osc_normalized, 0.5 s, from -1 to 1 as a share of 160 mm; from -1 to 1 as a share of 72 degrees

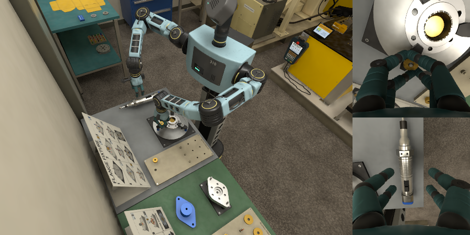R 317 -350 100, 0 0 -100, -36 -93 0, 59, tips 19 -38 131, 19 38 131, -19 37 131, -19 -38 131. L 366 -78 61, 0 0 -100, -30 95 0, 0, tips 21 -2 127, 19 -11 132, -19 2 127, -19 11 132. Base. Camera 845 428 1079, -45 -38 -81, -69 72 5

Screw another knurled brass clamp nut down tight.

[0.000, 0.000, 0.000, 0.000, 0.000, 0.000, -0.06, 0.000, 0.000, 0.000, 0.000, 0.000, 0.000, 0.000, 0.000, 0.000, 0.000, 0.000, 0.000, 0.000, -0.002, 0.000, 0.000, 0.001, -0.003, 0.99, 0.006, 0.012, 0.005, 0.000, -0.018, 0.007, 0.000, -0.020, 0.009, 0.000, 0.014, 0.010, 0.000, 0.000, 0.000]
